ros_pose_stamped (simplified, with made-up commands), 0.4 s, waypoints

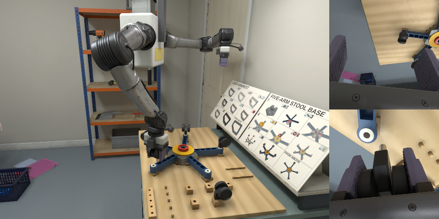R 178 -443 951, 0 1 -100, 95 -31 0, 50. L 470 130 1312, 0 0 -100, 0 -100 0, 94. Base. Camera 368 -1220 1406, -19 94 -29, 98 20 1
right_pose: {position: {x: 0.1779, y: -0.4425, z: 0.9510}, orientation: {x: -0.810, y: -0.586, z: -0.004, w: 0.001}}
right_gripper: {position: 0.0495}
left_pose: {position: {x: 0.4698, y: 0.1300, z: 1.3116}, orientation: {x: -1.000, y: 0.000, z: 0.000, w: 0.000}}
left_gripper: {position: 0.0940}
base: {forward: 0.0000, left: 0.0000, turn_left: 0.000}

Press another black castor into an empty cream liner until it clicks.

right_pose: {position: {x: 0.1712, y: -0.4379, z: 0.9484}, orientation: {x: -0.829, y: -0.559, z: -0.003, w: 0.002}}
right_gripper: {position: 0.0397}
left_pose: {position: {x: 0.4698, y: 0.1303, z: 1.3116}, orientation: {x: -1.000, y: 0.000, z: 0.000, w: 0.000}}
base: {forward: 0.0000, left: 0.0001, turn_left: 0.000}
